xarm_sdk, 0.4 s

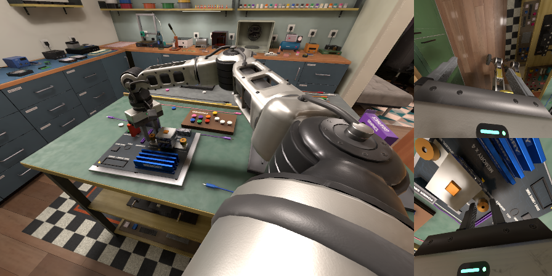R 522 -319 72, 0 0 -100, 8 100 0, 31. L 380 384 317, 0 0 -100, 0 -100 0, 110. Base. Head -55 40. Camera 89 -70 437, 44 -63 -64, -82 -57 0
right.set_servo_cartesian([521.6, -318.7, 72.1, -179.9, 0.0, 175.6])
right.set_gripper_position(237)
left.set_servo_cartesian([380.5, 384.0, 317.3, 180.0, 0.0, 0.1])
left.set_gripper_position(850)
base.move(0.0, 0.0, 0.0)
head.move(-54.9, 39.9)

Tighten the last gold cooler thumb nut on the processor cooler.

right.set_servo_cartesian([521.2, -318.9, 72.5, -180.0, 0.1, 176.9])
right.set_gripper_position(129)
left.set_servo_cartesian([380.4, 384.1, 317.3, 180.0, 0.0, 0.1])
